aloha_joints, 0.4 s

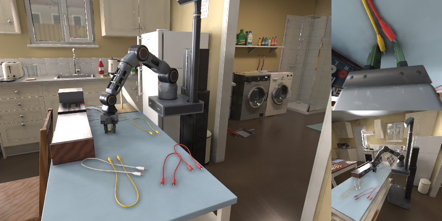R joints -25 54 89 0 37 -47, 517 217 13, 0 0 -100, -96 29 0, 34. Torso joints 527. Base. Camera 658 1391 472, -37 -89 -28, -92 38 1
[-0.445, 0.937, 1.557, -0.005, 0.645, -0.826, 0.37, 0.527, 0.000, 0.000, 0.000]

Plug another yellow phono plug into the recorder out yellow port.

[-0.384, 0.895, 1.646, -0.005, 0.598, -0.885, 0.24, 0.527, 0.000, 0.000, 0.000]
